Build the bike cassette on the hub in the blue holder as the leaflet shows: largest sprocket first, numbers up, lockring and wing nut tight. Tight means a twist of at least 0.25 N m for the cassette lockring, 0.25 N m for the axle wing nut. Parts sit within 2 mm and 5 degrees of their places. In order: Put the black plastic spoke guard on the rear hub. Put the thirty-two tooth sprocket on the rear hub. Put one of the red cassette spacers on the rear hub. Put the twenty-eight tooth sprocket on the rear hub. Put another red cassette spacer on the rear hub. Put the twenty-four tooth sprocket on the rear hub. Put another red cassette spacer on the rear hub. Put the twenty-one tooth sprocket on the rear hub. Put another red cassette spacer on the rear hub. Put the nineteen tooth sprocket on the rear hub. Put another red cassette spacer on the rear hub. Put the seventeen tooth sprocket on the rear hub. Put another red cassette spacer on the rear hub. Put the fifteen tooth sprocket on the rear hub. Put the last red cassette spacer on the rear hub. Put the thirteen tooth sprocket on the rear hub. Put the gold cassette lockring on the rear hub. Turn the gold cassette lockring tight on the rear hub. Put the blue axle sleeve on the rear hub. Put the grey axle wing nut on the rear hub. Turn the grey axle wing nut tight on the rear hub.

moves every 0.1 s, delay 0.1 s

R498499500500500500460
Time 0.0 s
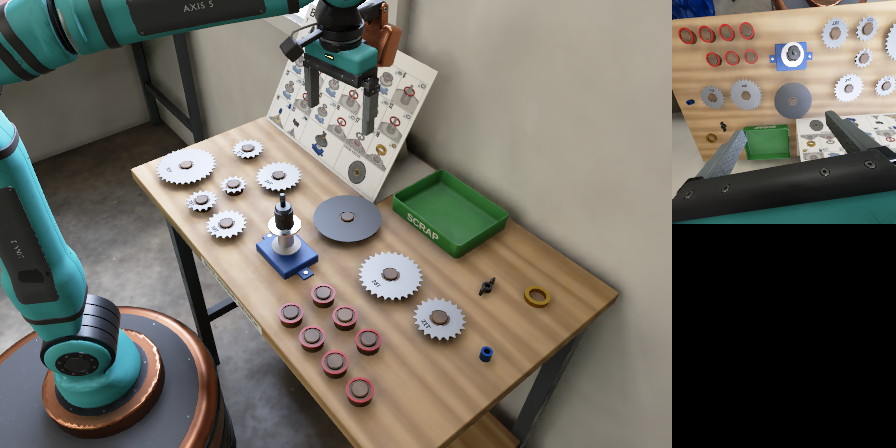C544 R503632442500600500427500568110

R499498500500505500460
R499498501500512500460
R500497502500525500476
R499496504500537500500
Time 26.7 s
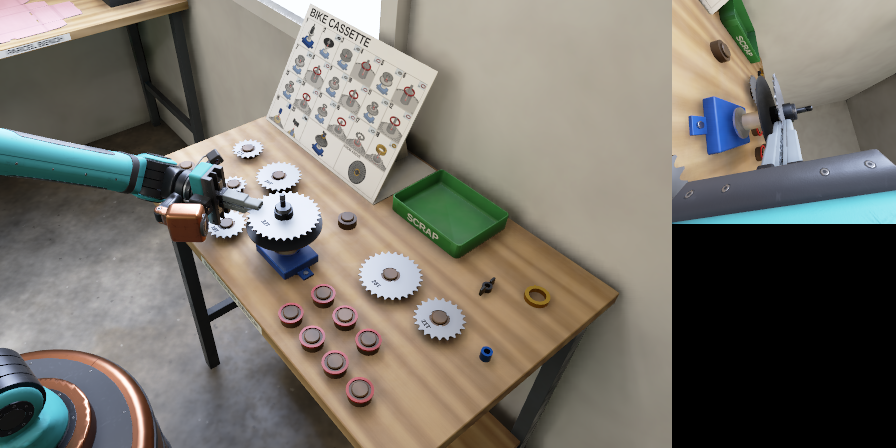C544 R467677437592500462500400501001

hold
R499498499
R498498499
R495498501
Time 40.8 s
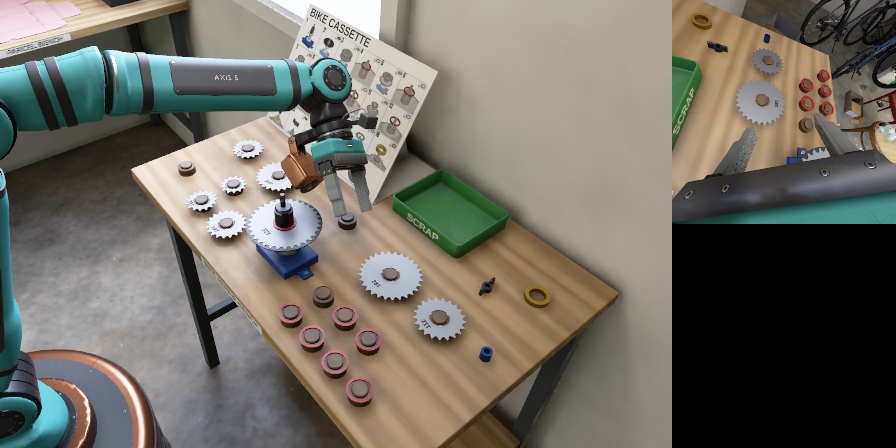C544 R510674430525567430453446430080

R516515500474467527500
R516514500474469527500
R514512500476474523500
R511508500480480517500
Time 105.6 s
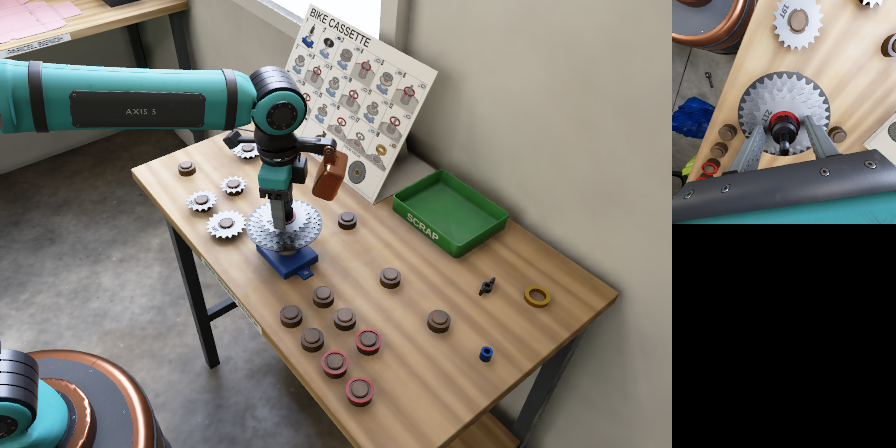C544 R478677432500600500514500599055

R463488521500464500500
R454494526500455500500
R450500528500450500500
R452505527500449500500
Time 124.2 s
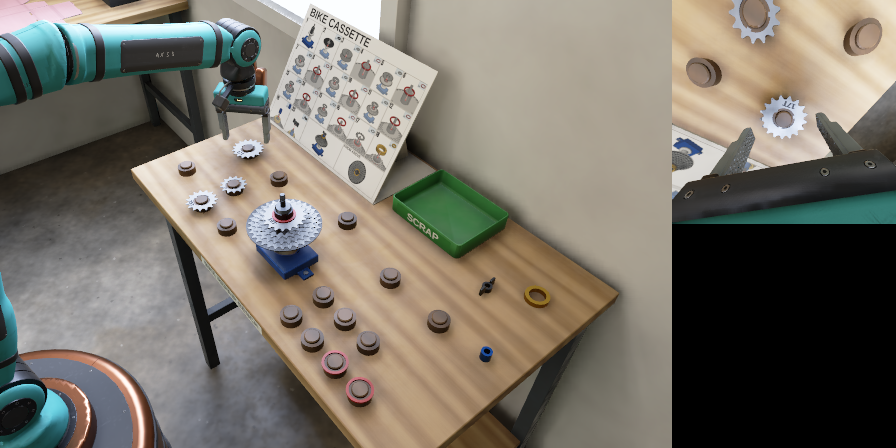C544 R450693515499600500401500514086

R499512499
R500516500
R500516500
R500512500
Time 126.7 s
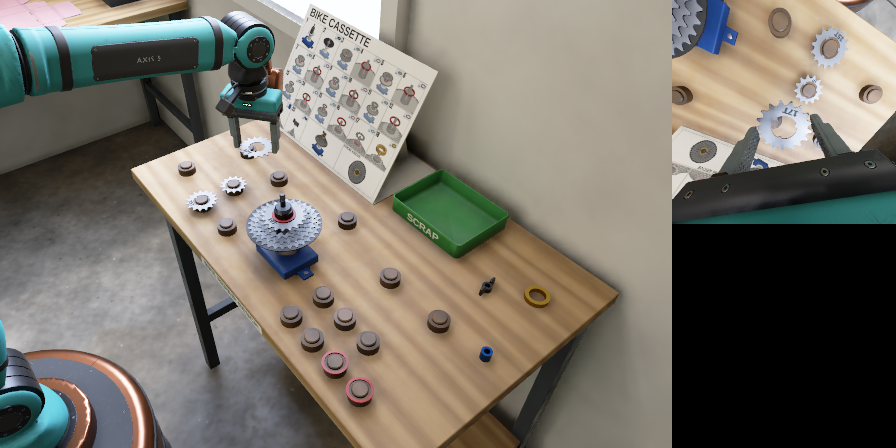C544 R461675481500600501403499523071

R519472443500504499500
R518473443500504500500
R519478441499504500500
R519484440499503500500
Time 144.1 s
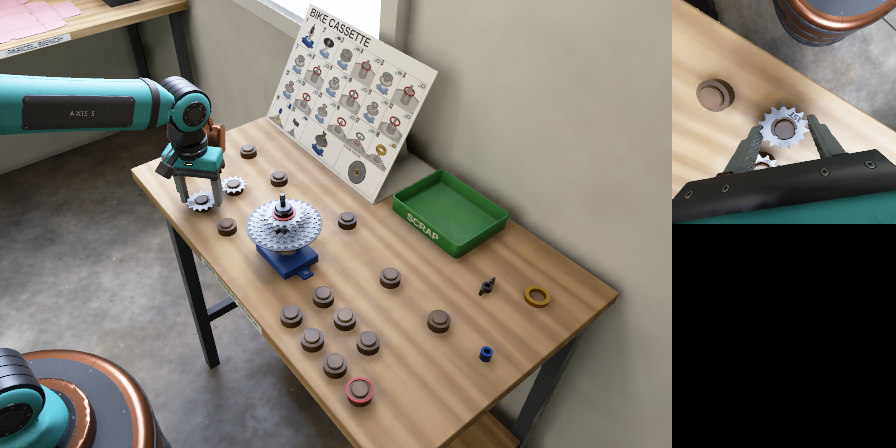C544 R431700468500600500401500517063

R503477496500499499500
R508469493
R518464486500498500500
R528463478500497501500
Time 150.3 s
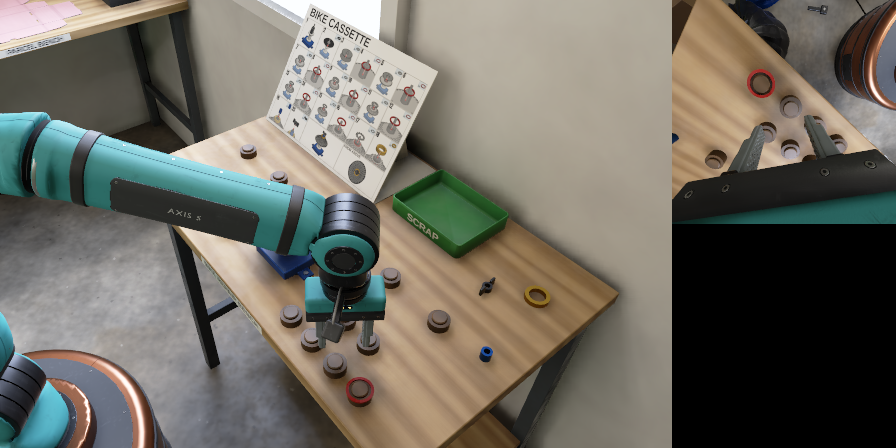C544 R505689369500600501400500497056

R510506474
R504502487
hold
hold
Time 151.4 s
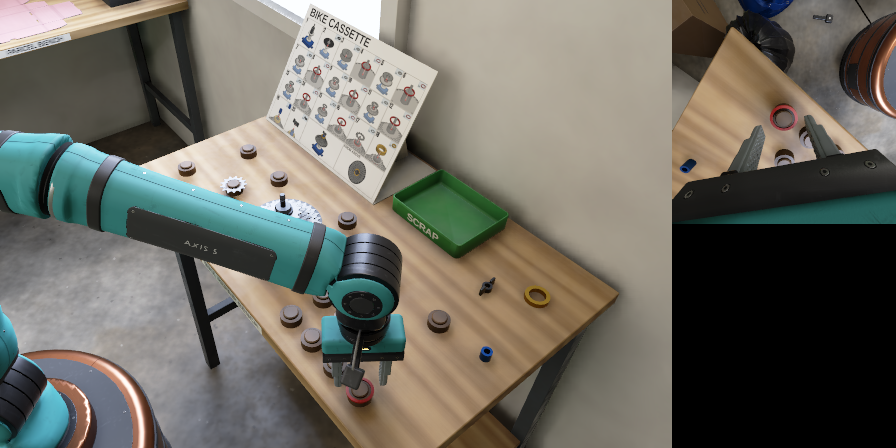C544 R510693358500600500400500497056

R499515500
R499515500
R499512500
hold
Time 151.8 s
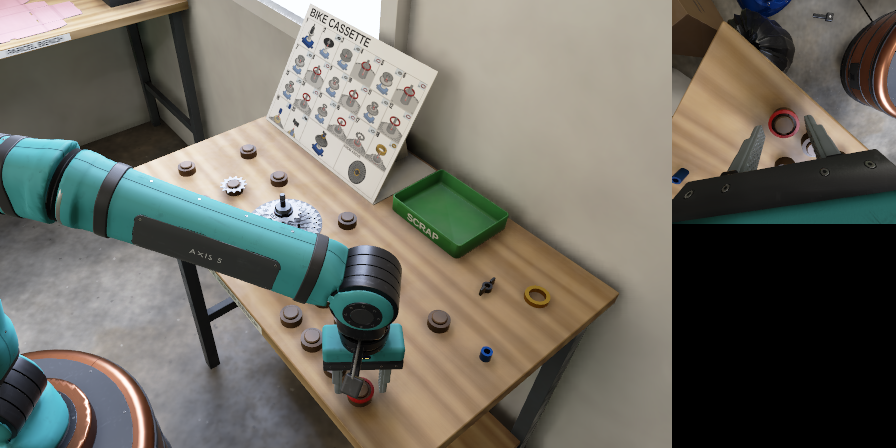C544 R510699358500600500400500498056

hold
hold
R498498500500500500460
R499499500500500500460
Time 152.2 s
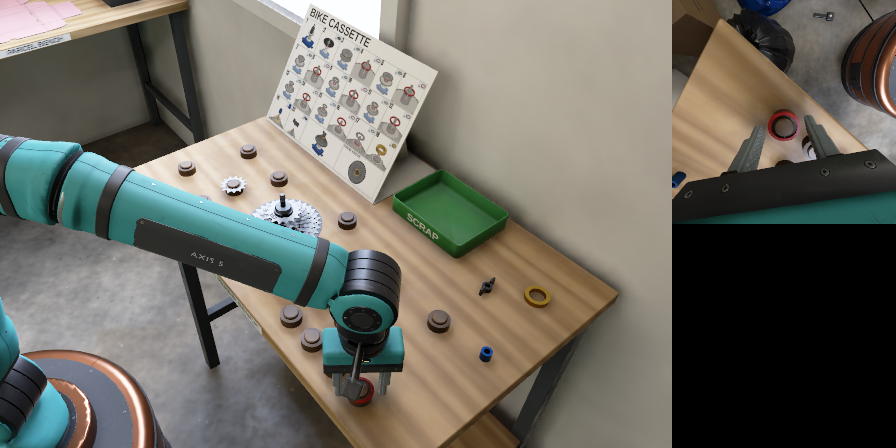C544 R510700358500600500400500498056

R499499500500500500460
R499499500500500500490
R499496500500500500490
R499491500500500500490
R498482502
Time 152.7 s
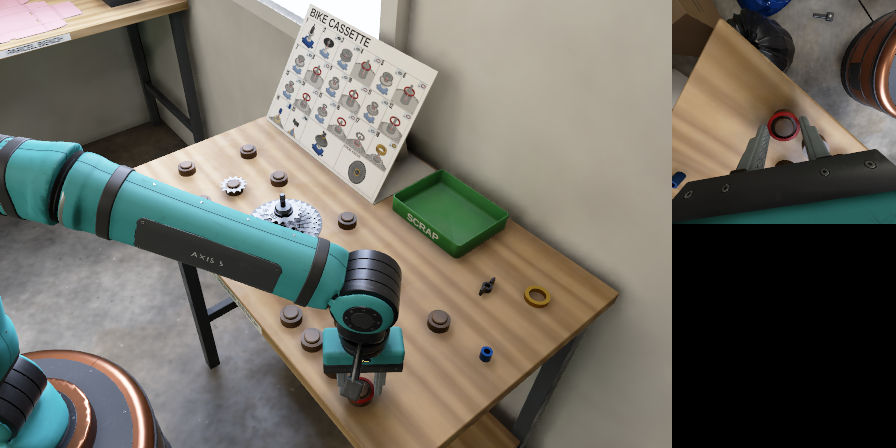C544 R510700358500600500400500498042

R496473506
R491468517
R485467530
R481468541
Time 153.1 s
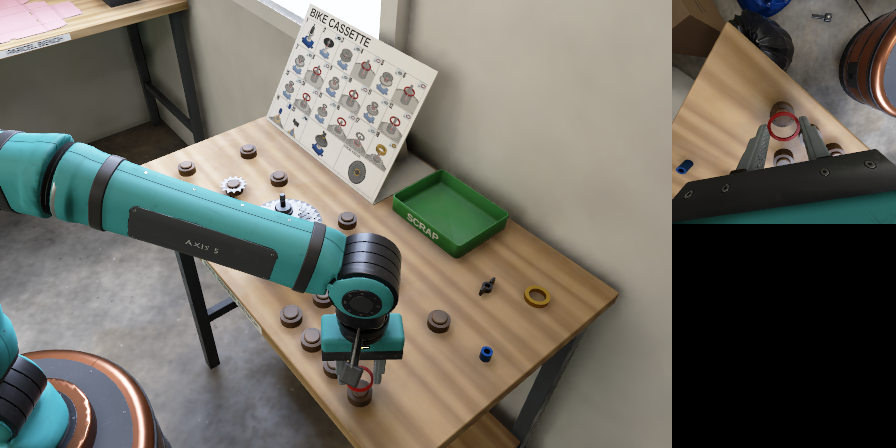C544 R509692360500600500400500498042

R478469548
R476470551
R475471552
R475470553
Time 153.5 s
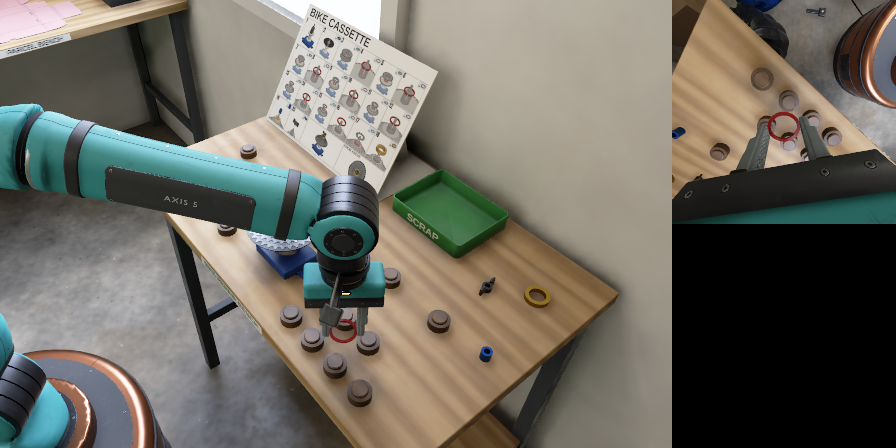C544 R503682375500600499400500498042

R475470553
R476470553
R476471553
R476472553
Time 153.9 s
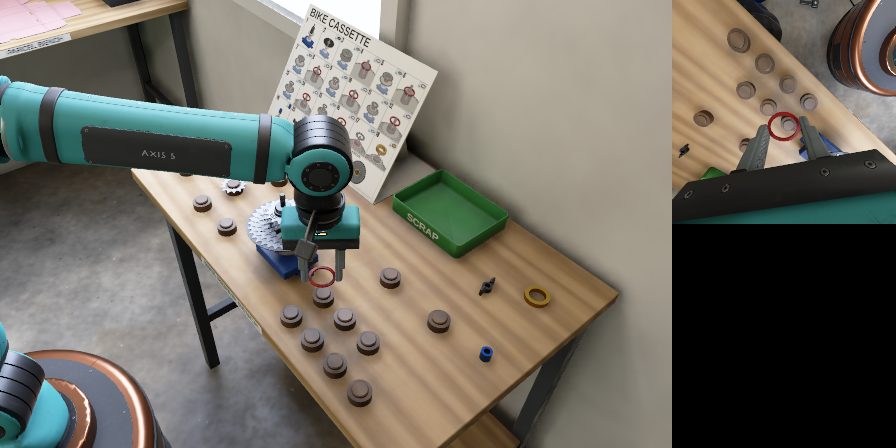C544 R494672394500600499400500498042

R475474554
R474478555
R474486556
R475495554
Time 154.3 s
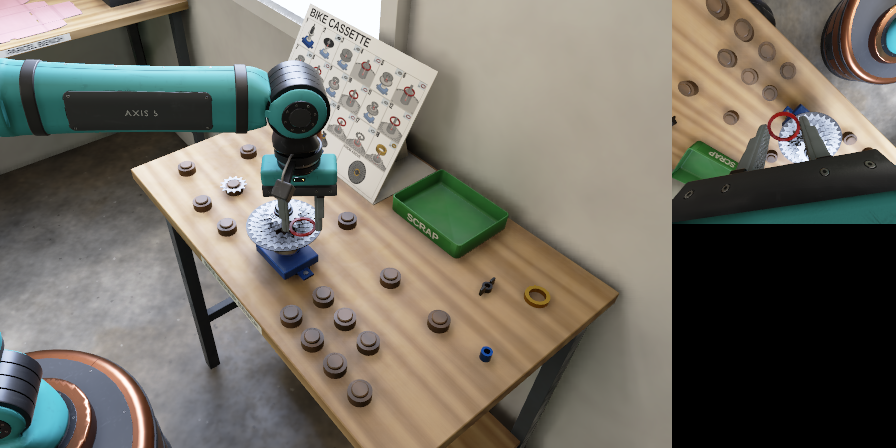C544 R486663413500600499400500498042

R478504548
R483514536
R489523521
R495527509
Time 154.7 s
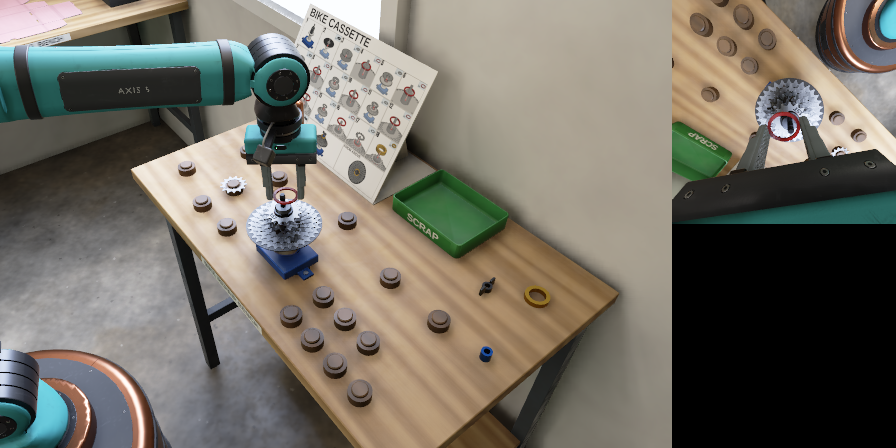C544 R479663430500600499400500498042

R497523502
R499515501
hold
R499501500
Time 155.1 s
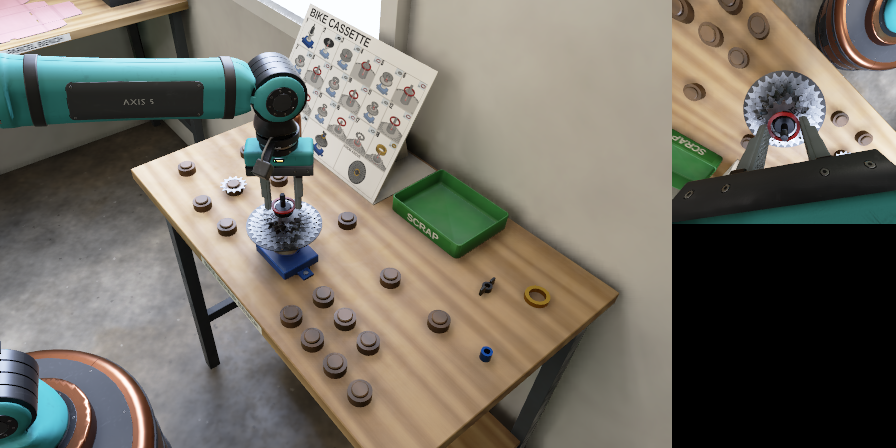C544 R478672432500600500400500498042

hold
hold
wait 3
R499501500
R499502500
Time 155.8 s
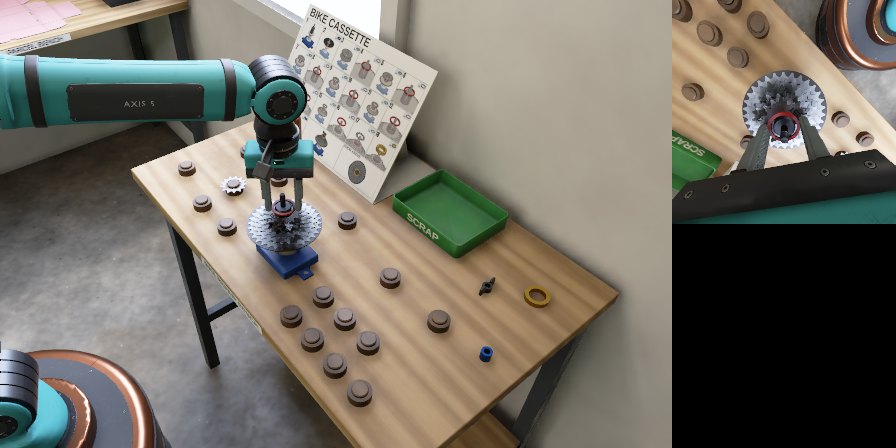C544 R478672433500600500400500498042

R498503500
R498503500
hold
hold
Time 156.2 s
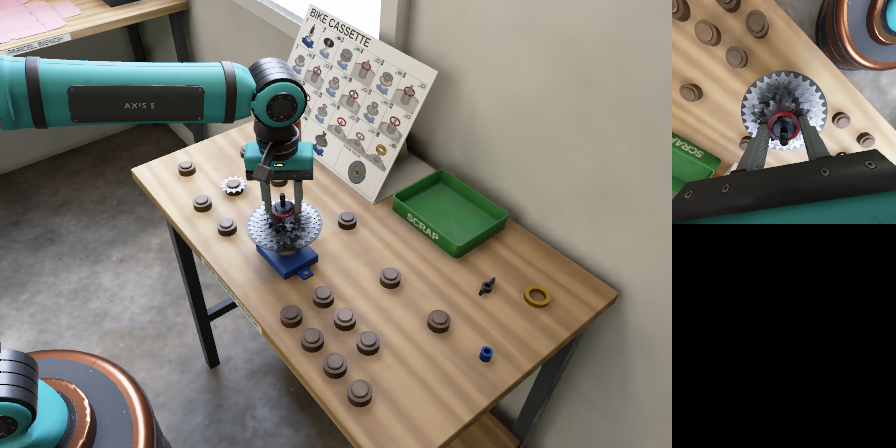C544 R478674433500600500400500498042

hold
hold
R499499500500499500513
hold
hold
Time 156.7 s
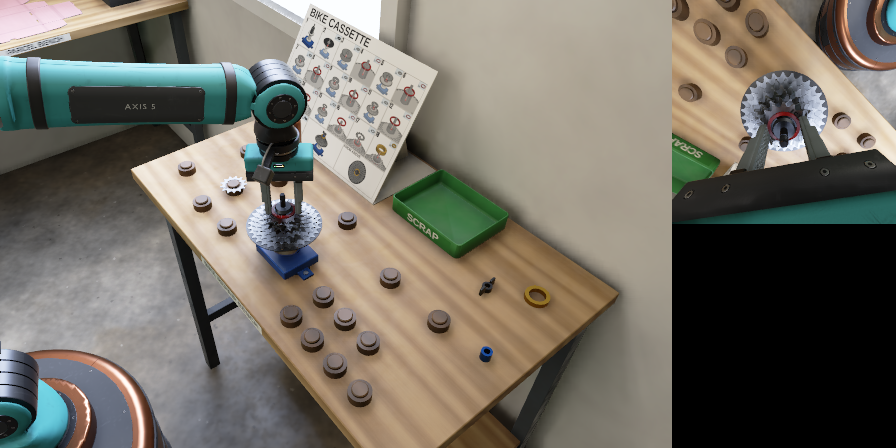C544 R478674433500600500400500497052

hold
R498496500
R498491501
R494489507
R488491516
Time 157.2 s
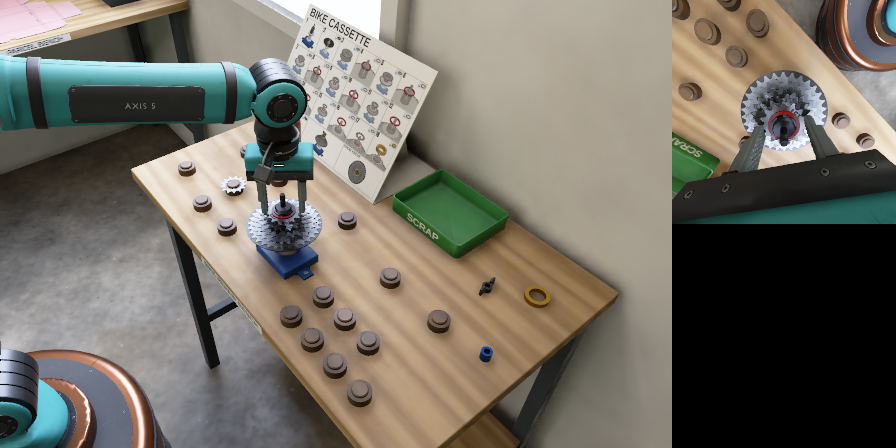C544 R478673433500600500400500497055

R481500527500500500516
R474510537
R470518543
R468521547
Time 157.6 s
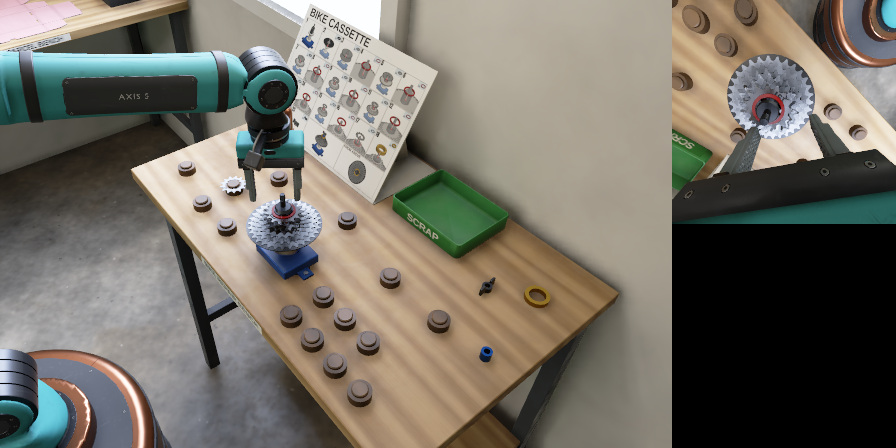C544 R473673441500600499400500497071

R468521547
R468522547
R468522546
R468522546
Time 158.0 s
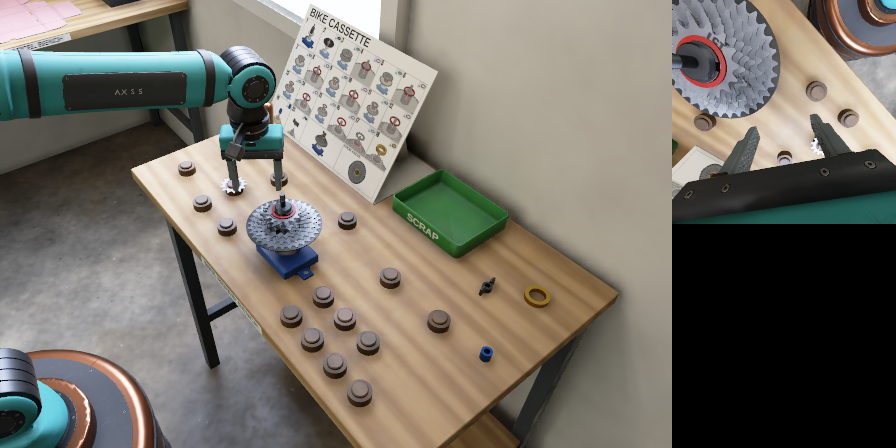C544 R463680455500600499400500497071

R469522546
R469522545501500500500
R473519540
R479514530
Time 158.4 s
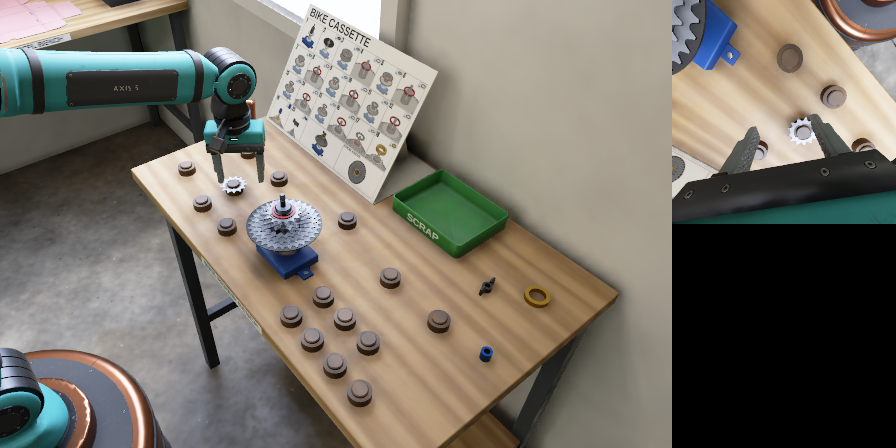C544 R451689473500600499400500497071

R487508518
R493503508
hold
hold
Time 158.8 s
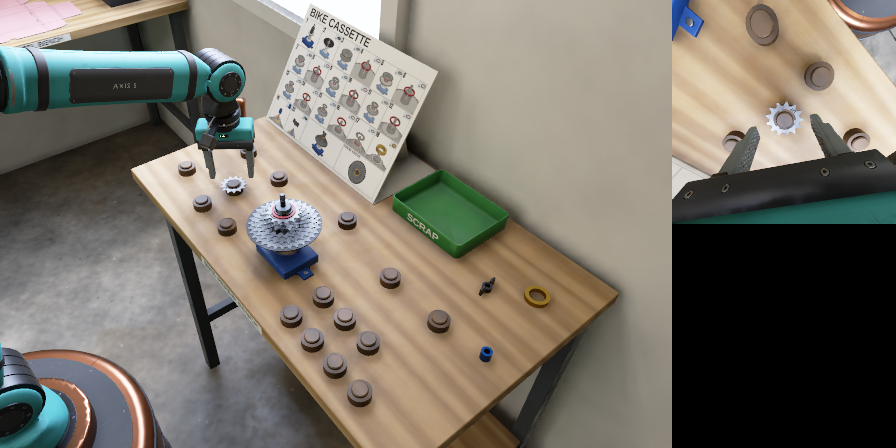C544 R446693482500600499400500497071

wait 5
R500499500
R500499499
hold
R500499499
hold
hold
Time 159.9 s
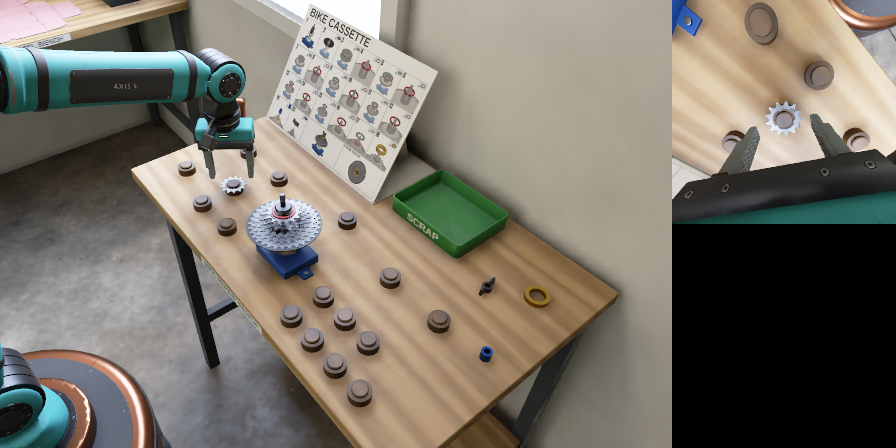C544 R446693482500600500400500497071

R499502499
R499505499
R499511499
R500515500
R499515500
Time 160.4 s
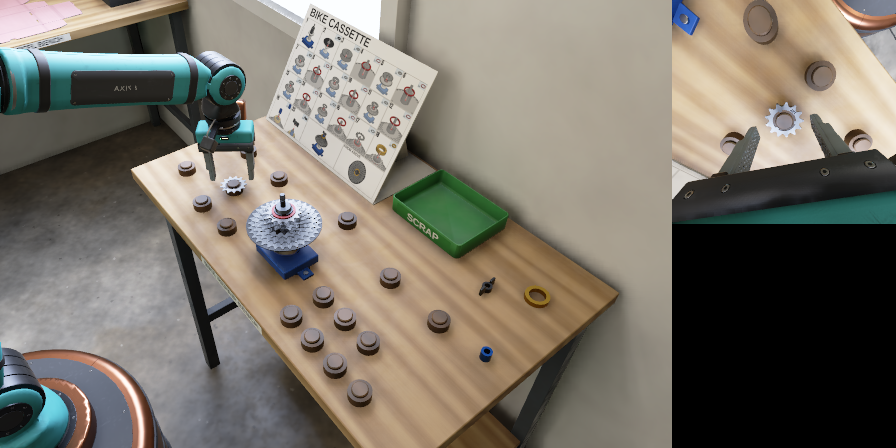C544 R446695482500600500400500497071

R499512500
R499506499
hold
hold
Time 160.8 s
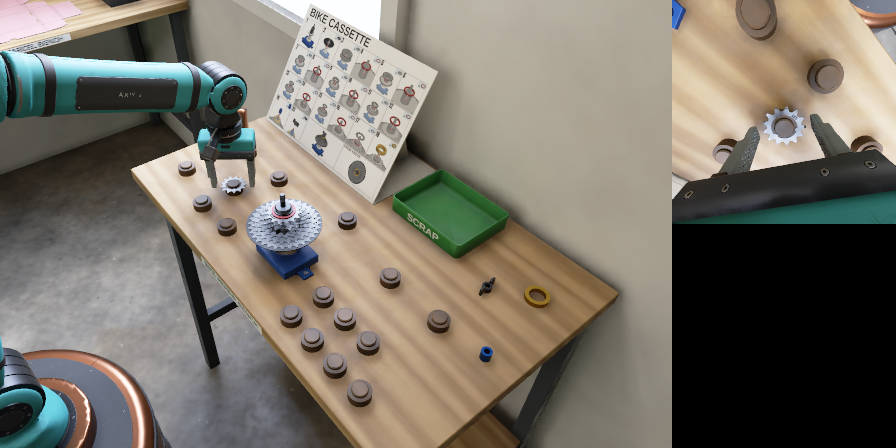C544 R446700482500600500400500497071

R499499500500501500460
R499499500500501500460
R499499500500500500460
R499499499500500500490
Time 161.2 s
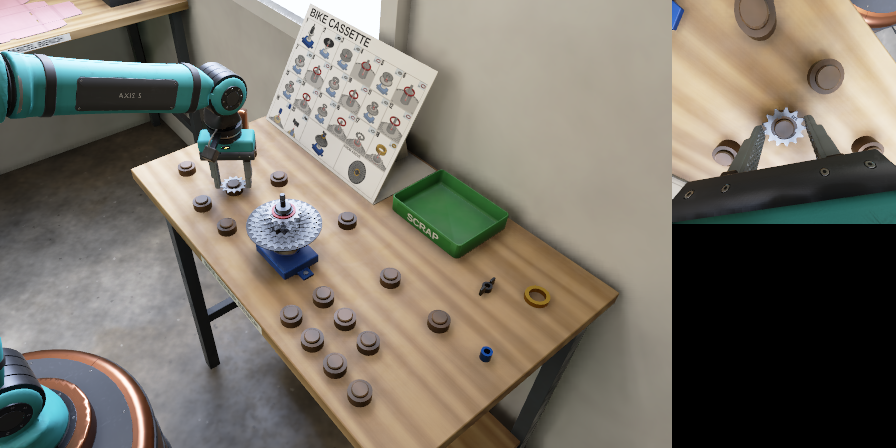C544 R446700482500600500400500498055

R499498499500500500490
R500494499500500500490
R500487499
R502477496
R505469491
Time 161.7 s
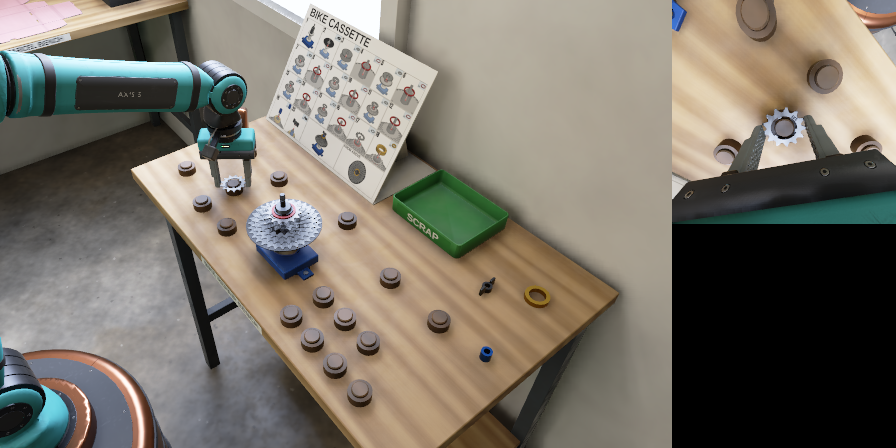C544 R446699482500600500400500498055

R512464480
R519462470
R524462461
R527463457
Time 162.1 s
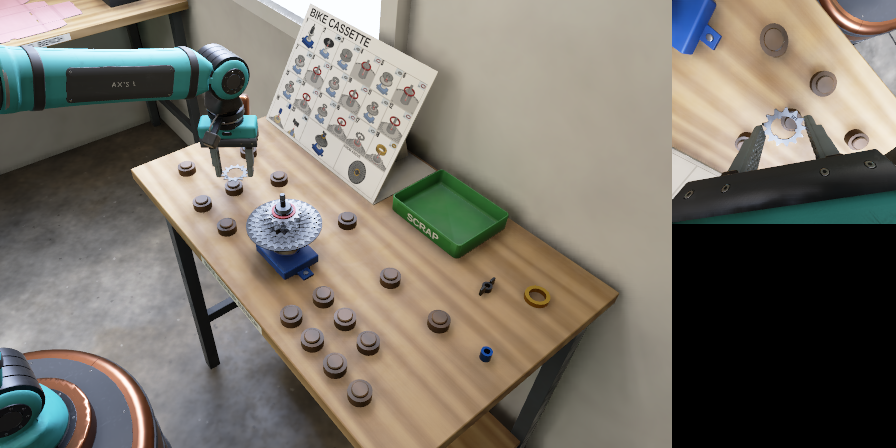C544 R449687476500600500400500498055

R528463455
R529463455
R528463455
R529464455
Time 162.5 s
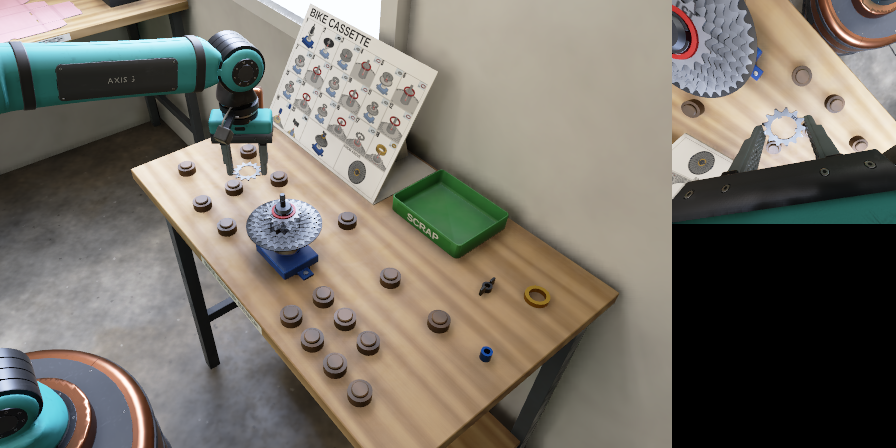C544 R459675461499600500400499498055

R529468454
R530475453
R529486454
R527498457
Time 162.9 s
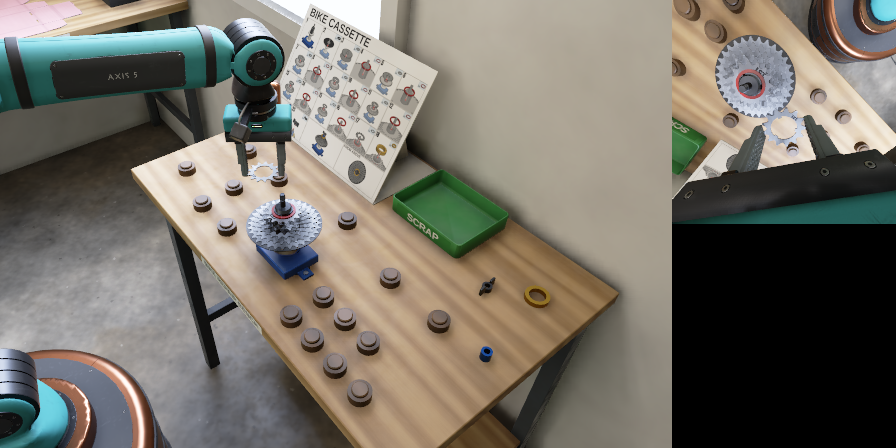C544 R469663445499600500400499498055

R519512468
R511522480
R504524492
R501519498500500499500
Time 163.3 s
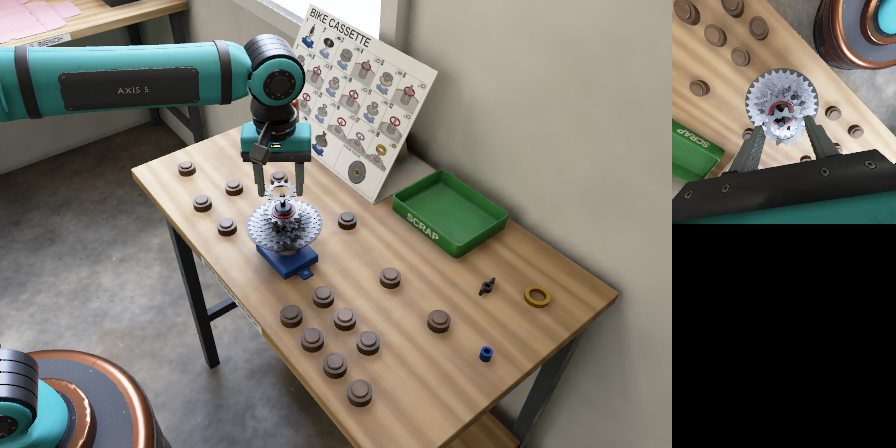C544 R477666433499600500400499498055

R499510500
hold
hold
hold
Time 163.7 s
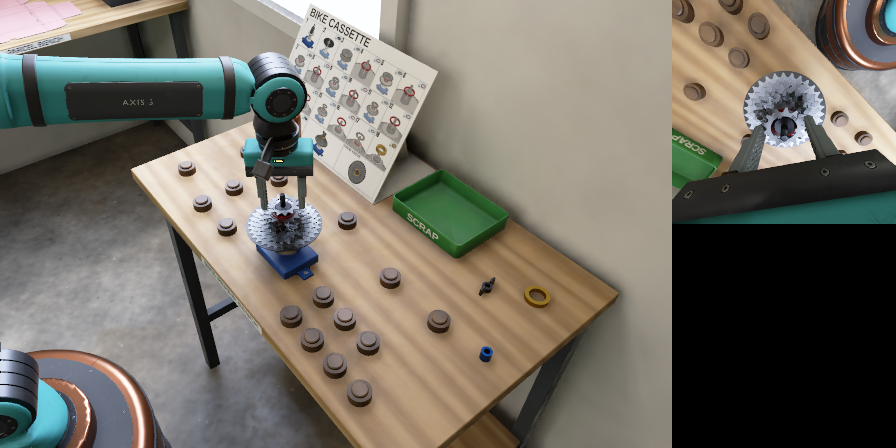C544 R478671432500600500400500498055

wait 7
R499501500
R499504500
R498506500
R498506500
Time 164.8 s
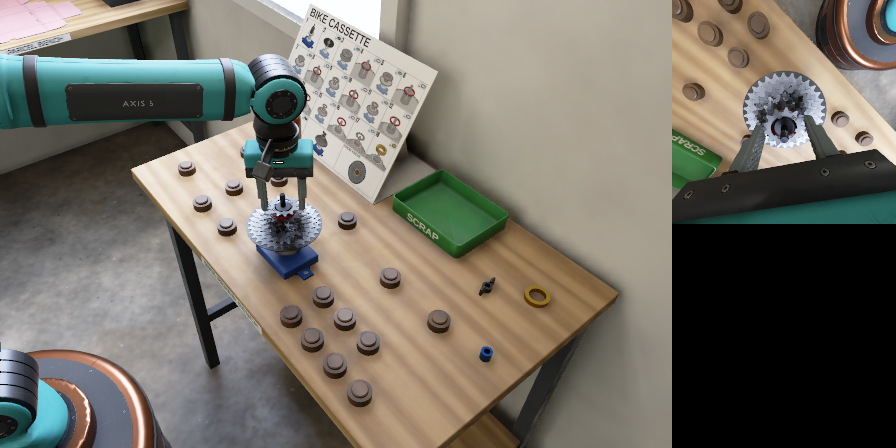C544 R478672432500600500400500498055

hold
hold
hold
hold
R499499500500500500513
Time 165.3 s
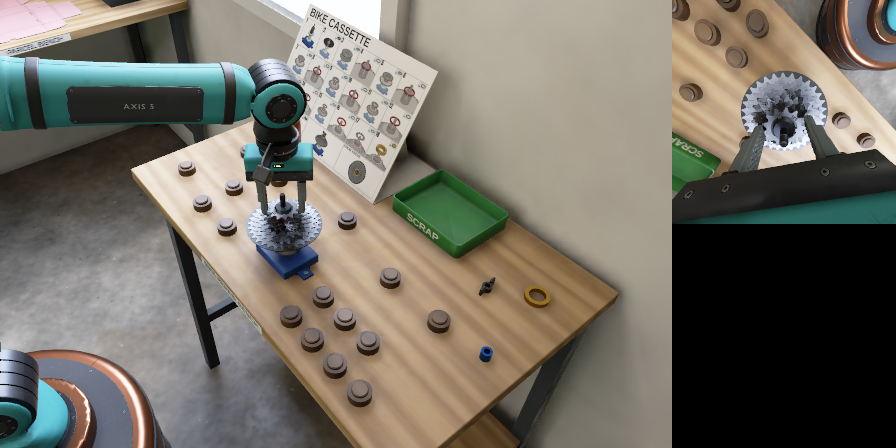C544 R478674432500600500400500498055

hold
hold
hold
R499495499
R501487499
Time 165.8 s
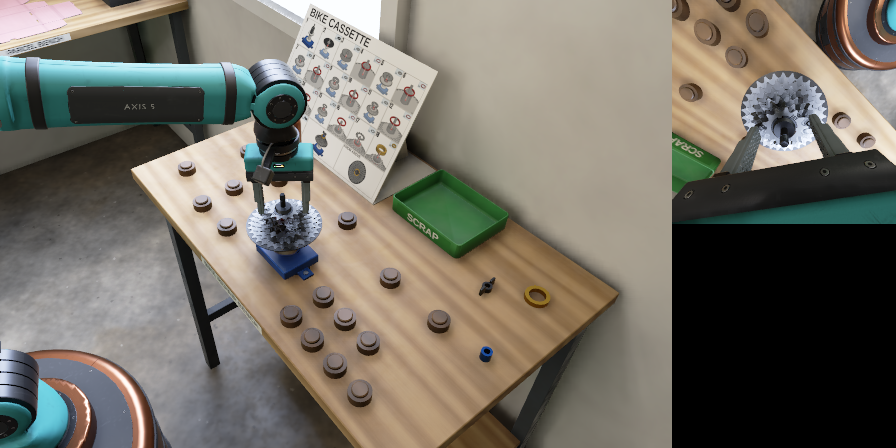C544 R478674432500600500400500498068

R507475498
R518463496
R530455493500500500490
R539451491
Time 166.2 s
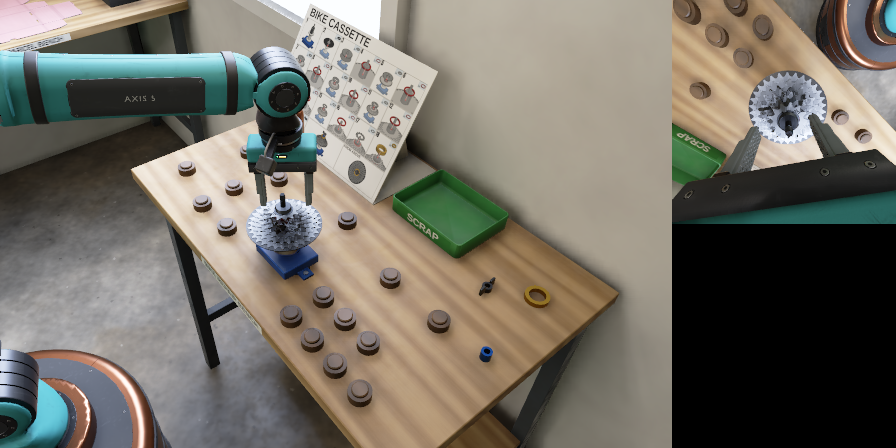C544 R480667432500600500400500498068

R543451490
R545450489
R546456489
R548466489
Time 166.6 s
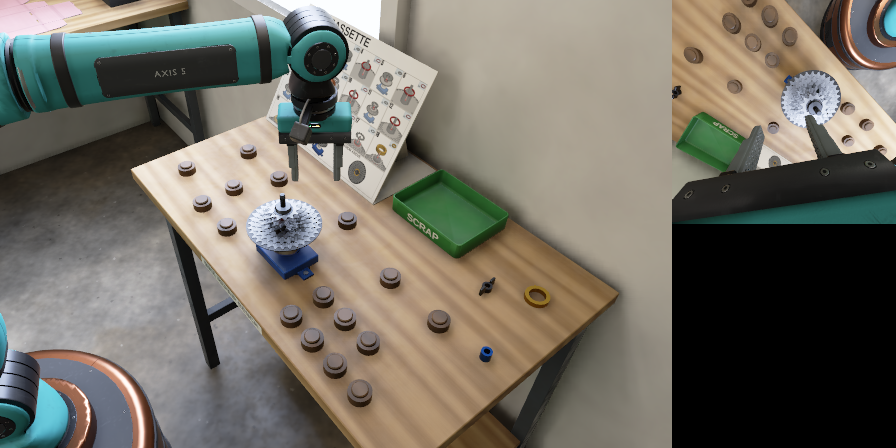C544 R495650428500600500400500498058

R550486488
R552507488
R554525487
R555533487
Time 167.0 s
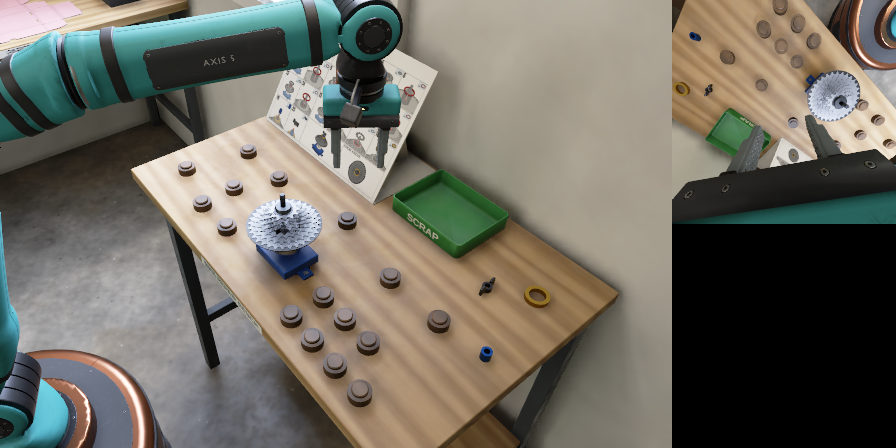C544 R512643424500600501400500498058

R555536487
R554536487
R554536487
R554536488
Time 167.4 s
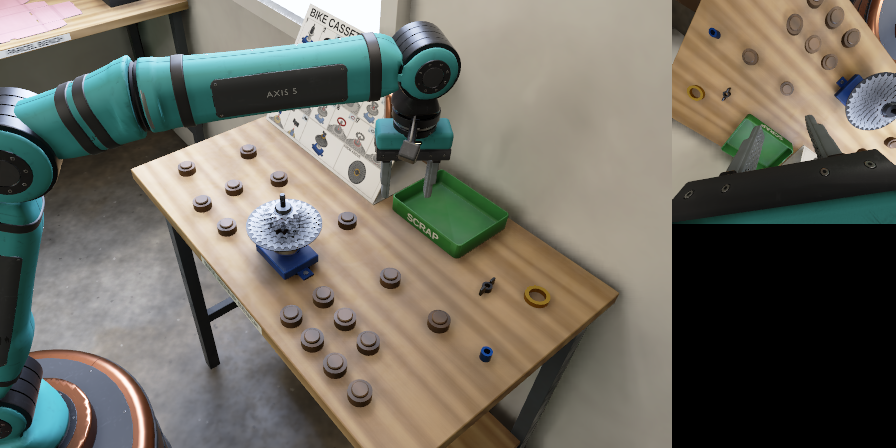C544 R532656420499600500400499498058

R554536487
R554536487
R555536487
R555536487
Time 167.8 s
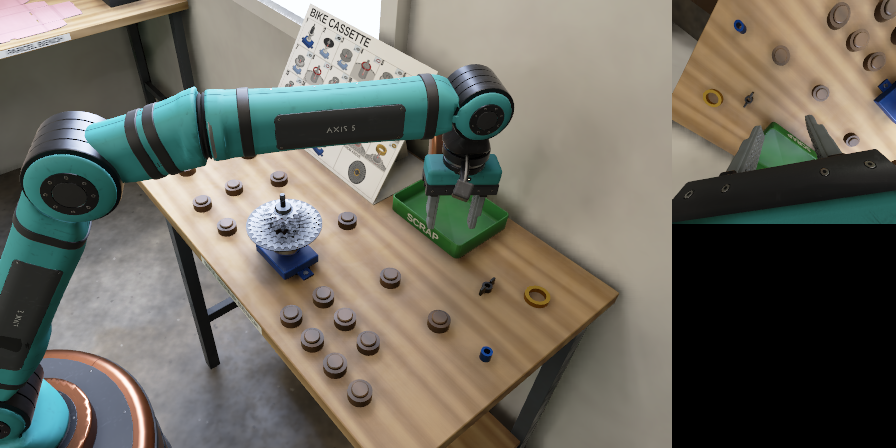C544 R552669415499600500400499498058

R555536487
R554536488
R554535488
R553535488
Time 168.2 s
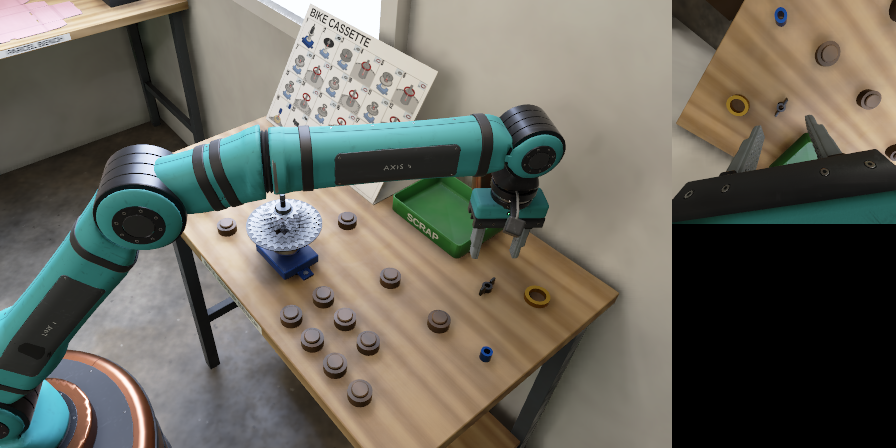C544 R571682410499600500400499498058

R547531488
R536524491
R522514495
R510505498
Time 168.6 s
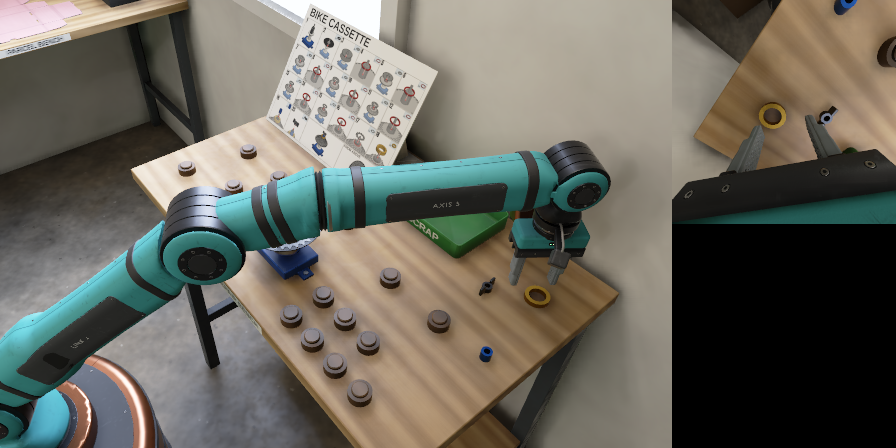C544 R589694406499600500400499498058

R502501499
hold
hold
hold
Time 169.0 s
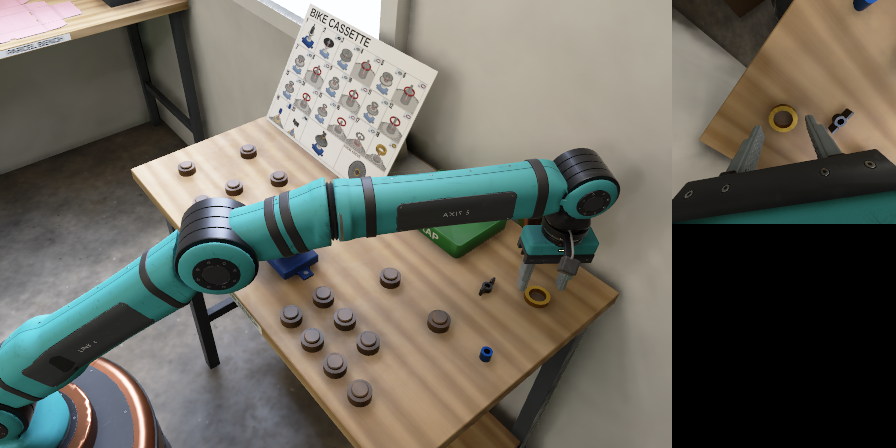C544 R592696406500600500400500498058

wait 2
R499501500
R499505500
R499511500
R499515500
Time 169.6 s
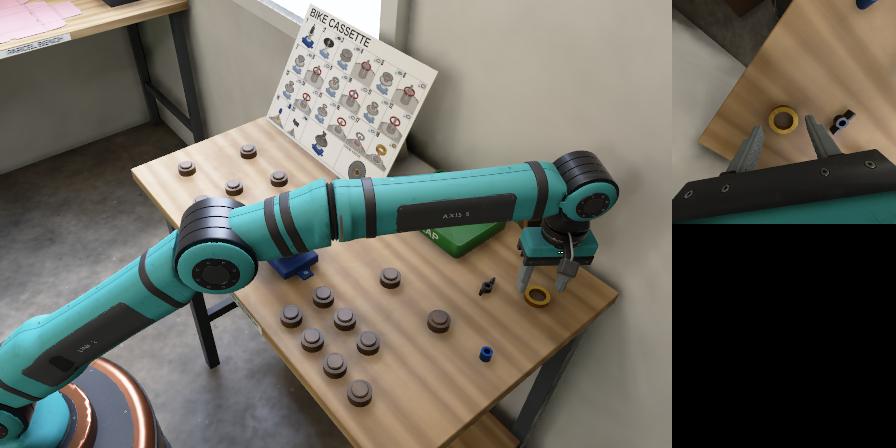C544 R592697406500600500400500498058

R499514500
R500511500
hold
R499501500500500500460
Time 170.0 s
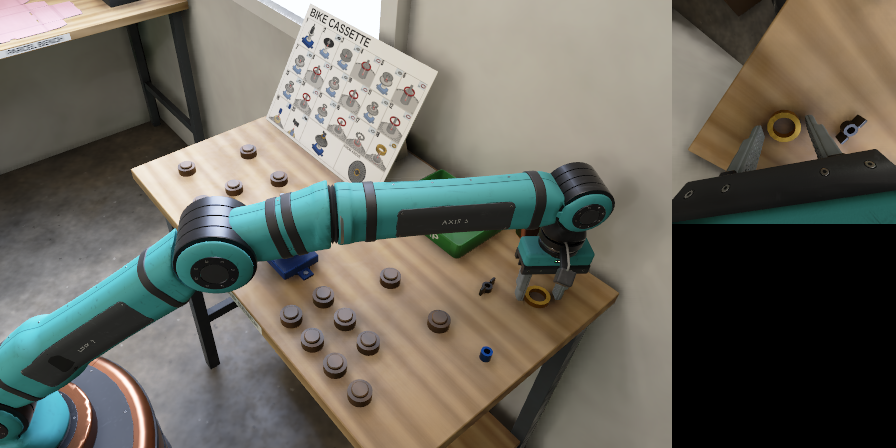C544 R592702406500600500400500498058

R498498500500500500460
R498498500500500500460
R498498500500500499490
R499497500500500499490
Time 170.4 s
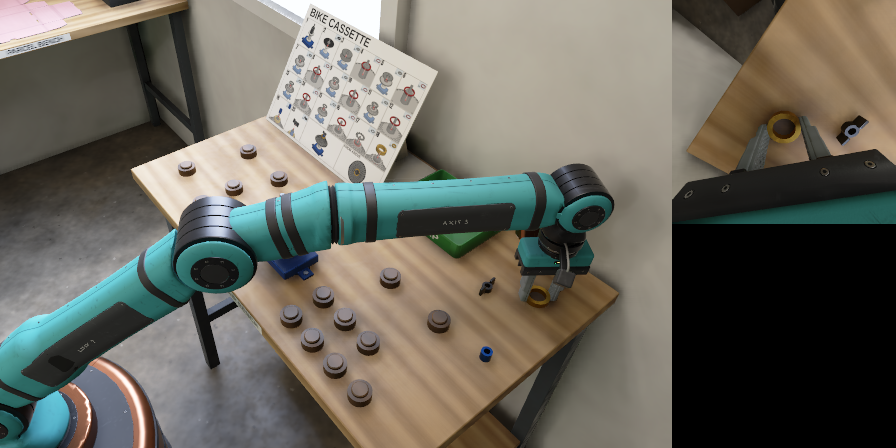C544 R592703406500600500400500498043

R498492500500500500490
R496486501500499500500
R486476503500495500500
R474467506500489500500
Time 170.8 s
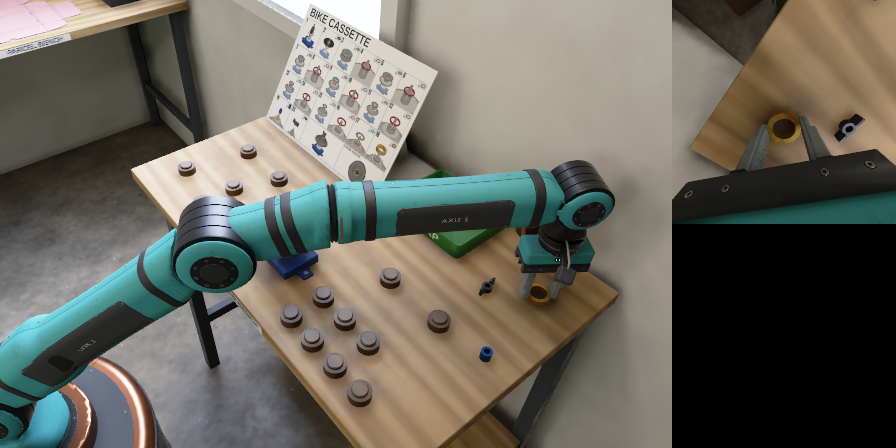C544 R592700406500600500400500497043

R459461509500483500500
R450460511500478500500
R444461512500475500500
R443461513500474500500
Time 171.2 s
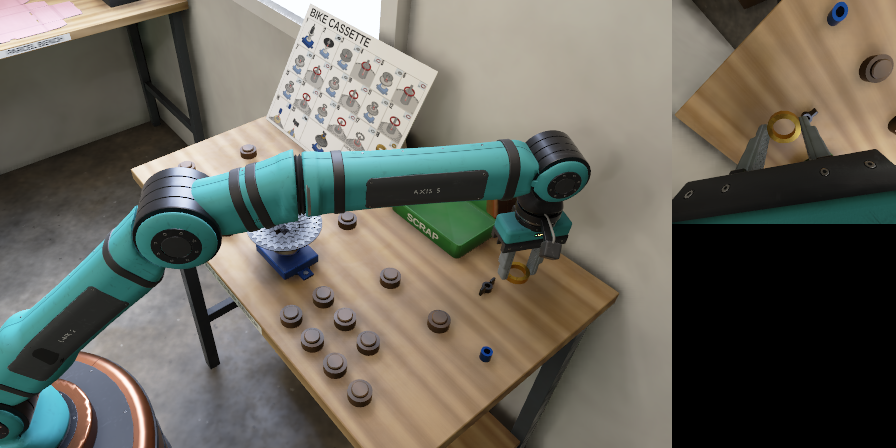C544 R578688409500600500403500476043

R443462512500475500500
R443462513500475500500
R442462513500475500500
R442462513500475501500
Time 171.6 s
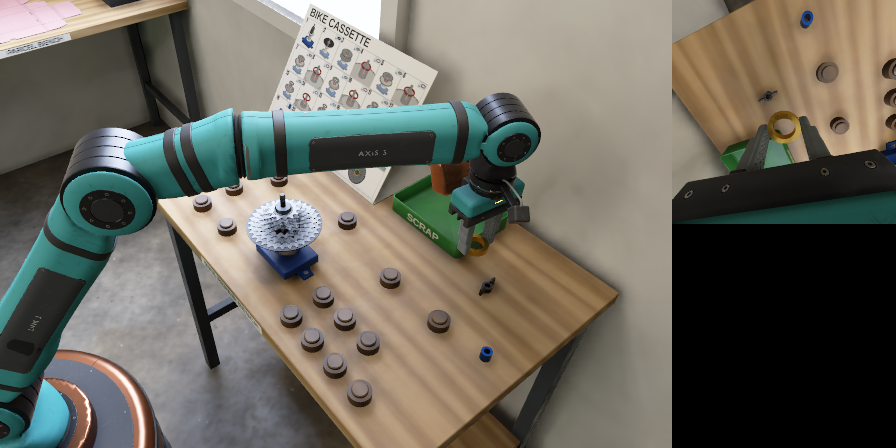C544 R558675414501600500415501447043

R442463513500475501500
R442465513500475501500
R440473514500474500500
R437481514500474500500
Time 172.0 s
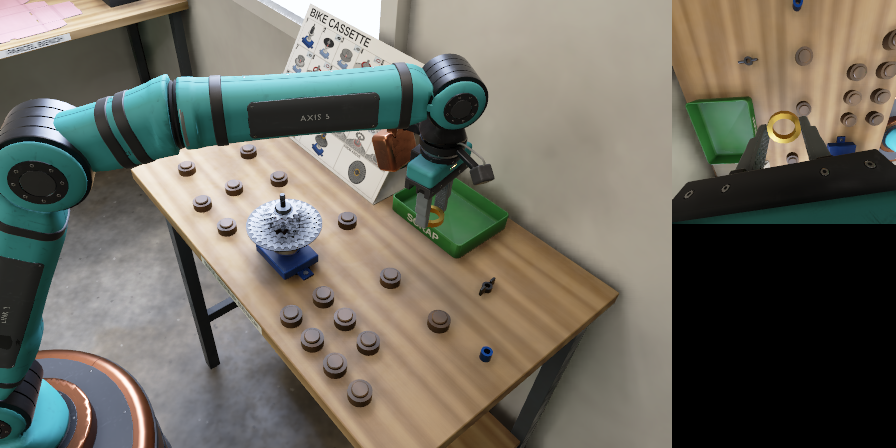C544 R538663419500600500435500424043

R434490514500475500500
R433495515500475501500
R432497515500475501500
R433498515500474501500
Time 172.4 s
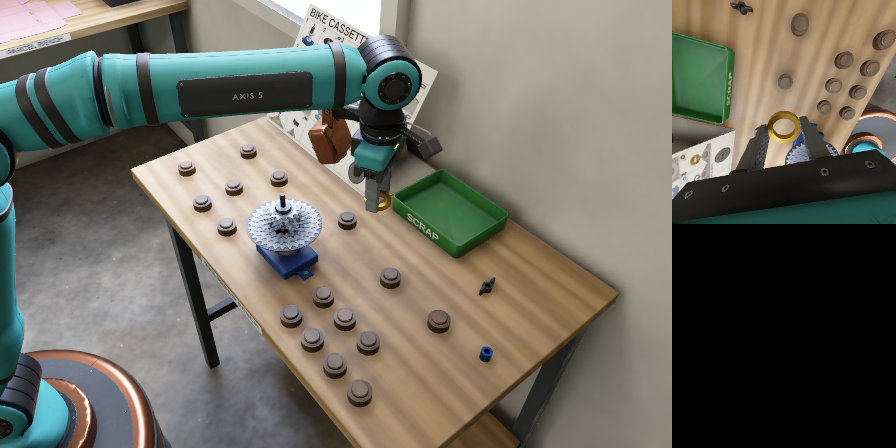C544 R516660424500600500462500407043

R433498515500475500500
R433499515500475500500
R435500514500476500500
R441504513500478501500
